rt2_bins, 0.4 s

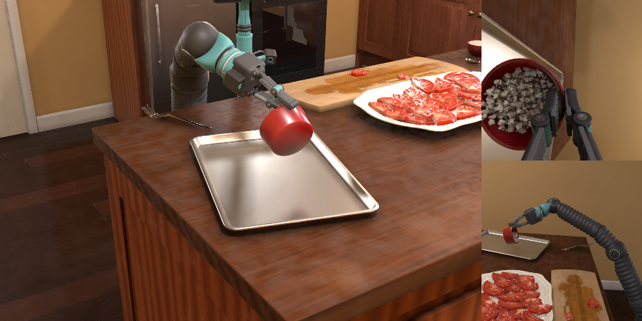R 655 421 1037, 35 84 -41, 24 34 91, 6. Camera 1744 610 1446, -87 -23 -43, -25 97 -1

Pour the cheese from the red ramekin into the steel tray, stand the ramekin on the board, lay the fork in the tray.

0 120 124 122 137 88 139 255
